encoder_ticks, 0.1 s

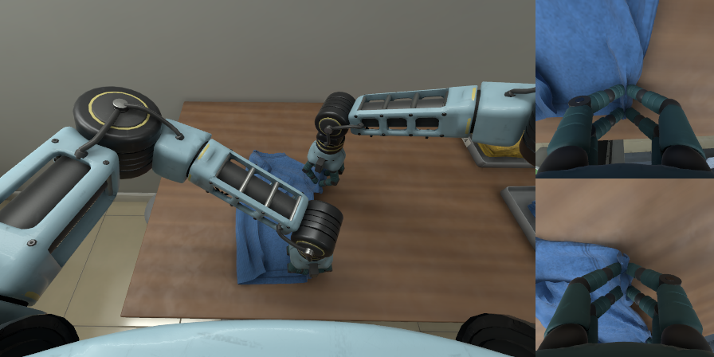R joints 94 32 -118 94 -91 67 3, 478 -148 55, 1 -6 -100, -51 -86 5, 0, tips 19 -9 129, 19 7 129, -19 8 129, -19 -8 129. L joints 85 -4 -115 106 -105 64 25, 259 -93 29, 0 -7 -100, 1 -100 7, 0, tips 19 8 129, 19 -7 128, -19 -7 128, -19 8 129. Torso joints 737. Base. Head 0 57. Camera 124 -2 604, 54 0 -84, 0 -100 0
3113,2410,711,3118,1013,2811,2081,0,19,-9,129,19,7,129,-19,8,129,-19,-8,129,3012,2003,740,3249,858,2781,2328,0,19,8,129,19,-7,128,-19,-7,128,-19,8,129,737,0,0,2048,2047,2701

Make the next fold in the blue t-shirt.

3129,2373,721,3113,1019,2844,2020,0,19,14,116,19,-25,105,-19,-24,106,-19,25,105,3020,2032,743,3283,843,2765,2336,0,19,-13,116,19,25,105,-19,24,106,-19,-24,105,738,0,0,2048,2046,2701
